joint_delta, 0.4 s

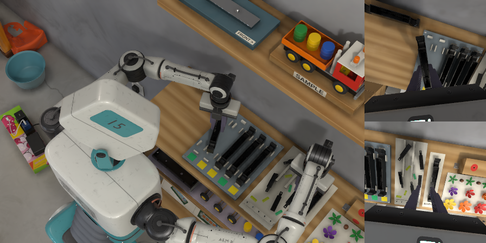R joints 104 65 -93 83 95 -101 17, 481 -437 107, 0 0 -100, 3 -100 0, 34. L joints 97 -2 -87 66 95 -95 -85, 482 -63 77, 0 0 -100, 44 -90 0, 23. Torso joints 246. Base. Camera -254 -656 1734, 35 37 -86, 70 -71 -2

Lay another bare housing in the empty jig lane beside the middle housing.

L475433501427471513251494 B500500500
